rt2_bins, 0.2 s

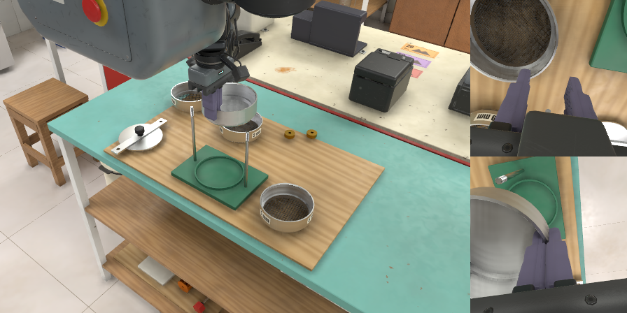R 182 -19 254, 0 0 -100, -100 -3 0, 4. L 370 109 107, 0 0 -100, -100 -1 0, 40. Base. Camera -421 -533 791, 61 46 -64, 61 -80 1

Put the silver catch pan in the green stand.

0 120 141 125 128 128 126 254 128 128 128 128 128 128 147 128 128 128
